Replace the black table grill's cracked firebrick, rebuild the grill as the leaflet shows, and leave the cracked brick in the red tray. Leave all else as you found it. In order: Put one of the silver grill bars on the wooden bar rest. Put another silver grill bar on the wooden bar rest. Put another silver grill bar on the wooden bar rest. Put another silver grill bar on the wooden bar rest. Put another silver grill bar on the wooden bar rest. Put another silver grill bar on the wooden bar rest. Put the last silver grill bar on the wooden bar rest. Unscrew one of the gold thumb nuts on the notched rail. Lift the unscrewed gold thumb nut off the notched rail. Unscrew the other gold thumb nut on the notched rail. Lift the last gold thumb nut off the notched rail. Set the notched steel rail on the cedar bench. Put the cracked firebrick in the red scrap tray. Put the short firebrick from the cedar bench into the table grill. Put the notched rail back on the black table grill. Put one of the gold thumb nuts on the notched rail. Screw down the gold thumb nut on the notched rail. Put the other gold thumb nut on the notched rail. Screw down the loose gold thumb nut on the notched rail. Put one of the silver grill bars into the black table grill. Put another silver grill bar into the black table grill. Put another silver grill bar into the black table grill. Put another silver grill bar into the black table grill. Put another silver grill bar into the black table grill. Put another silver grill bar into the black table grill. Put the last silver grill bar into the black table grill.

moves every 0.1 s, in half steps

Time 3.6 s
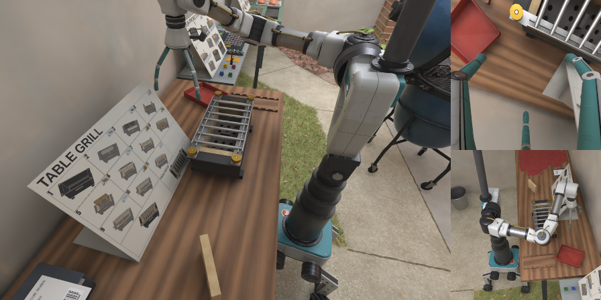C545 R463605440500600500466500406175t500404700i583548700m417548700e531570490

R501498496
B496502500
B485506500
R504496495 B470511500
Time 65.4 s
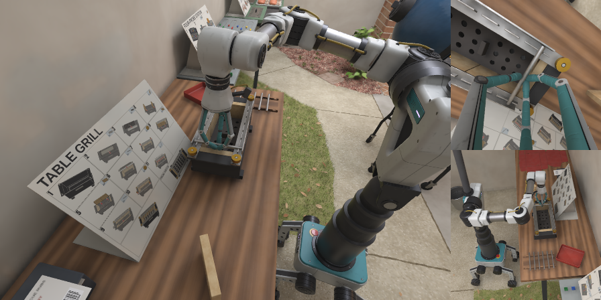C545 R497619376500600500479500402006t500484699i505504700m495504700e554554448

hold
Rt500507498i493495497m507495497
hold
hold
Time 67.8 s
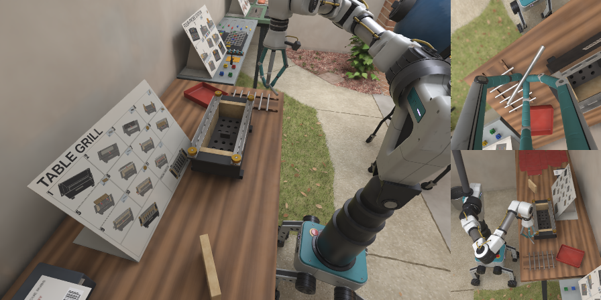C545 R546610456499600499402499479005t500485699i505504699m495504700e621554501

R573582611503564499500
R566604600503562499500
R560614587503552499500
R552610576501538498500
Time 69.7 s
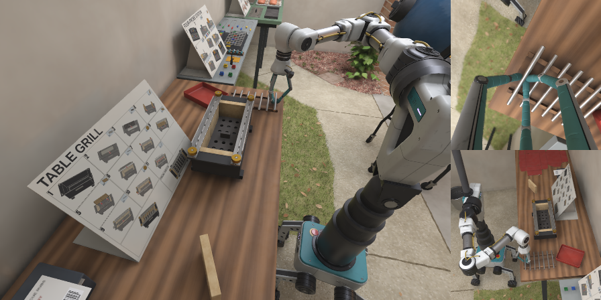C545 R561644481501600501402500521005t500485699i505504699m495504700e650569504

R501520498
hold
hold
R501498496
hold
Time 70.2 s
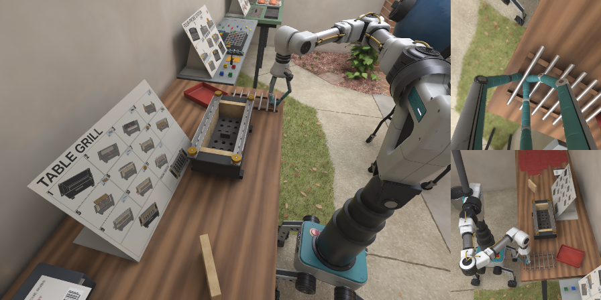C545 R561646481500600501402500521005t500485699i505504699m495503700e650569504

hold
Rt500503499i496498498m504497498
R501496496t500500501i500500501m501500500
Rt500499500i501500500m499500500
Rt500499500i502501500m498501500
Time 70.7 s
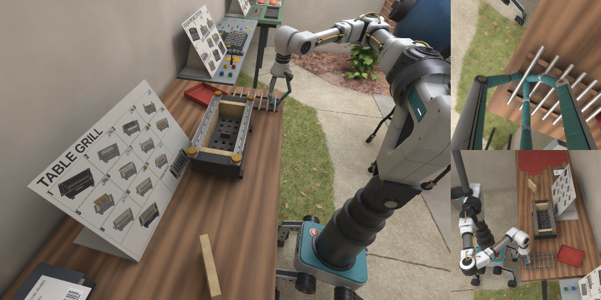C545 R561646481500600501402500521007t500484700i506504700m495504700e650569504

Rt500498499i502501499
Rt500497500i503501500m497501500
Rt500494500i509505500m491505500
Rt500496500m491505500
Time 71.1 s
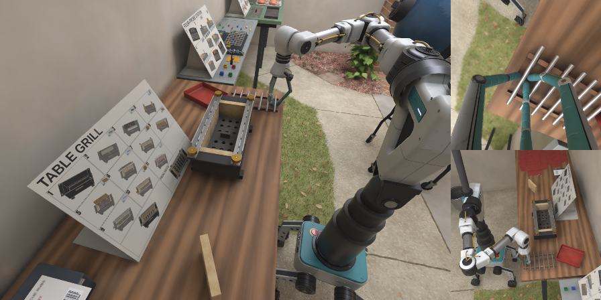C545 R561646481500600501402500521017t500480699i510506700m490506700e650569504

Rt500499500i506503500
R501486498t500498500i505502500m495502500
R501468498t500495500i506503500m494503500
R494444492500504500500t500497500
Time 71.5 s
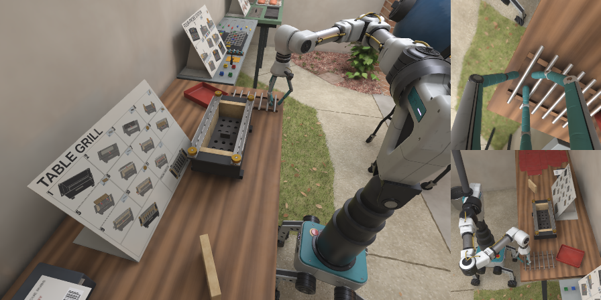C545 R561645481500600501402500521033t500475699i519511700m481511700e650569504

R486424480500512500500
R469410461500538500500
R451402442500578500500
R435398426500610500500e405454498
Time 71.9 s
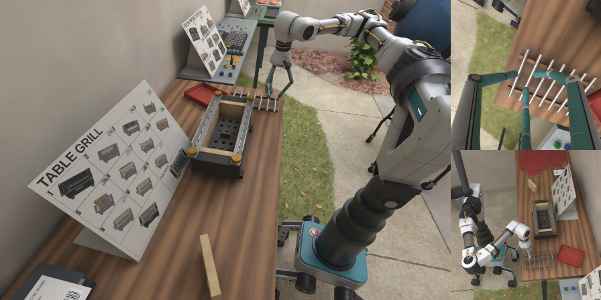C545 R557631476500600501409500540037t500474699i522512700m479513700e643566504

R428398415498630499500e395446490
R425402412498636499500e393440483
R424406409499640502500e394442477
R422424404499636502500e394446471
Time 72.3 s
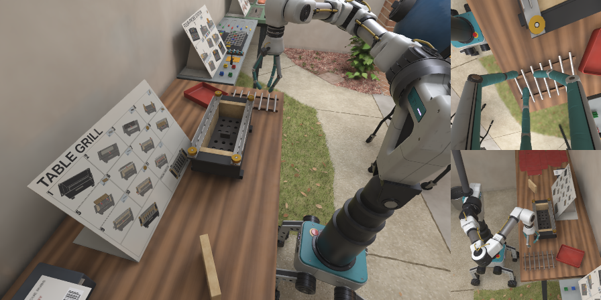C545 R546617464501600500453500588037t500475699i522512700m479513700e624556502

R415446400499630502500e394450464
R423476407499604502500e403464463
R441506428500566500500e429484473
R466518454500532500500e457496483
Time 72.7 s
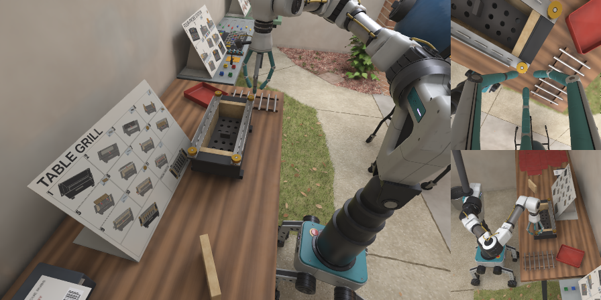C545 R531609447501600500525500597037t500475699i522512700m479513700e607548496

R483516477499512502500e485502495
Re497508501
hold
hold
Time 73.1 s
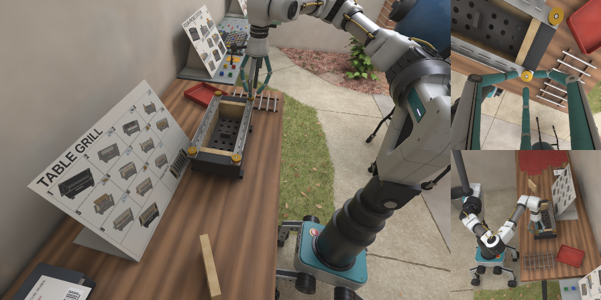C545 R528611444500600500530500595037t500475699i522512700m479513700e604548495

hold
R501508498500520500500
R501520498500538500500
R500530500500538500500
